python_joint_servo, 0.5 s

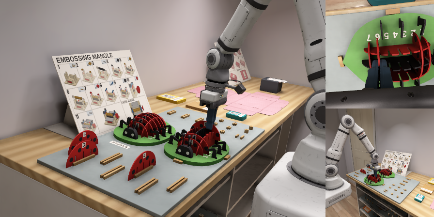R joints 21 22 129 1 30 -22, 431 -141 92, 0 1 -100, 0 100 1, 2. Torso joints 540. Base. Camera -6 884 459, 50 -82 -28, -83 -54 10
arm.servo_j([0.367, 0.376, 2.248, 0.018, 0.522, -0.383])
arm.gripper.move(0.002)
torso.move(0.540)
base.move(0.000, 0.000, 0.000)

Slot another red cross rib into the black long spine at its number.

arm.servo_j([0.367, 0.404, 2.252, 0.020, 0.489, -0.384])
arm.gripper.move(0.000)
